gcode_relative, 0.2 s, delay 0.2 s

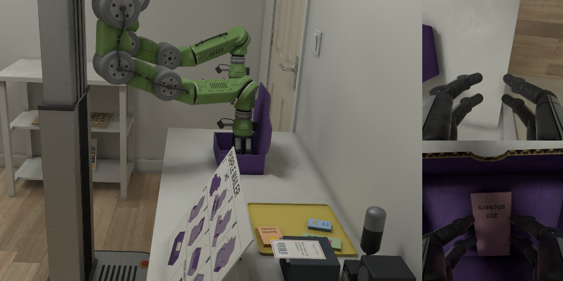R 490 2 17, 0 0 -100, -5 100 0, 50, tips 18 -34 146, 18 33 146, -18 34 146, -18 -33 146. L 493 319 142, 1 -10 -99, -8 99 -10, 31, tips 18 23 147, 18 -23 147, -18 -23 147, -18 23 147. Base. Camera 290 -1660 689, 5 94 -34, 100 -4 5

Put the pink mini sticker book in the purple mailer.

T1 G91 G1 X0.0 Y0.0 Z0.0 A0.0 B0.0 C0.0 S58.0
T1 M100 (thumb) 0.0 -3.7 0.2
T1 M100 (index) 0.0 3.8 0.2
T1 M100 (middle) 0.0 3.4 0.3
T1 M100 (ring) 0.0 -3.4 0.3
T2 G91 G1 X0.0 Y0.0 Z0.0 A0.0 B0.0 C0.0 S30.4
